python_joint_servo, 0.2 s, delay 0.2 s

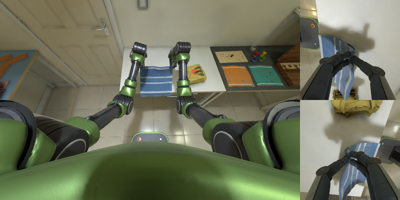R joints -2 30 87 8 -77 169, 694 -181 949, 0 0 -100, -97 -24 0, 0, tips 0 -10 145, 12 7 147, -12 5 147. L joints -17 32 83 -12 -76 -163, 688 62 948, 0 0 -100, 100 2 0, 0, tips 0 11 145, 12 -5 146, -12 -7 146. Torso joints 619. Base. Head 0 66. Camera 95 -1 1602, 40 0 -91, 0 -100 0
right.servo_j([-0.042, 0.517, 1.519, 0.135, -1.344, 2.953])
right.gripper.move(0.000)
right.move_thumb(0.000, -0.010, 0.145)
right.move_index(0.012, 0.007, 0.147)
right.move_middle(-0.012, 0.005, 0.147)
left.servo_j([-0.292, 0.556, 1.449, -0.208, -1.330, -2.848])
left.gripper.move(0.000)
left.move_thumb(0.000, 0.011, 0.145)
left.move_index(0.012, -0.005, 0.146)
left.move_middle(-0.012, -0.007, 0.146)
torso.move(0.619)
base.move(0.000, 0.000, 0.000)
head.move(-0.001, 1.152)

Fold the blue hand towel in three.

right.servo_j([-0.041, 0.563, 1.437, 0.137, -1.308, 2.947])
right.move_thumb(0.000, 0.019, 0.129)
right.move_index(0.012, -0.015, 0.135)
right.move_middle(-0.012, -0.017, 0.135)
left.servo_j([-0.282, 0.600, 1.367, -0.204, -1.290, -2.850])
left.move_thumb(0.000, -0.016, 0.130)
left.move_index(0.012, 0.016, 0.135)
left.move_middle(-0.012, 0.014, 0.135)
